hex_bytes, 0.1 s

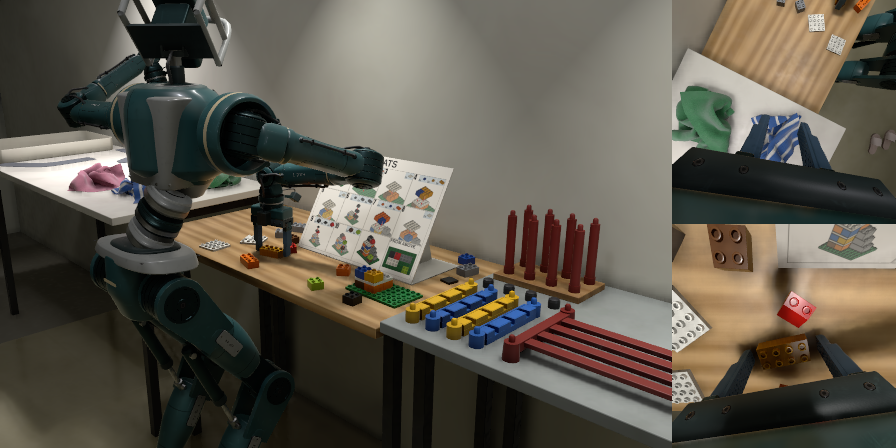R -177 566 1722, -1 100 0, 84 0 -55, 86. L -531 263 2116, 29 94 -18, -54 1 -84, 40. Base. Camera 584, 0 28 96, 100 1 0

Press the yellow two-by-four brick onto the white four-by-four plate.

80080080080080080094F800800800800800800A1F800800800
